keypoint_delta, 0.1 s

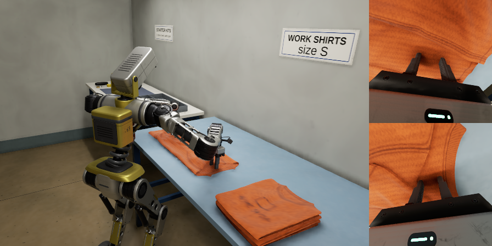R 175 709 1295, 0 100 1, 51 0 -86, 35. L -57 709 1715, 0 100 0, -51 0 86, 46. Base. Camera 724, 1 34 94, 100 -2 0

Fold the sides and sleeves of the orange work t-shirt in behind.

R496501492503500496498500503 L497502492499500500499500500 B500500500
